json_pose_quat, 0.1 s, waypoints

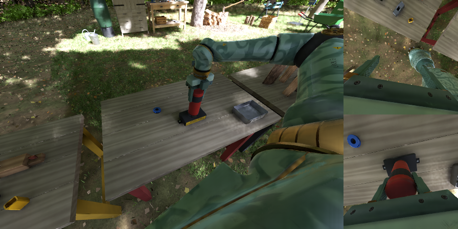R 450 -394 159, 0 0 -100, -16 -99 0, 59. L 332 482 447, 0 0 -100, 0 -100 0, 110. Base. Head -34 49. Camera 154 -45 532, 54 -37 -75, -56 -83 0
{"right": {"position": [0.450, -0.394, 0.159], "rotation": [0.000, 0.997, -0.081, 0.001], "gripper": 0.059}, "left": {"position": [0.332, 0.482, 0.447], "rotation": [0.000, -1.000, 0.000, 0.002], "gripper": 0.110}, "base": [0.000, 0.000, 0.000], "head": [-0.600, 0.851]}

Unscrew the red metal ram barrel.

{"right": {"position": [0.449, -0.393, 0.158], "rotation": [0.000, 0.997, -0.079, -0.004], "gripper": 0.046}, "left": {"position": [0.332, 0.483, 0.446], "rotation": [0.000, -1.000, 0.000, 0.000]}, "base": [0.000, 0.001, 0.001], "head": [-0.584, 0.851]}
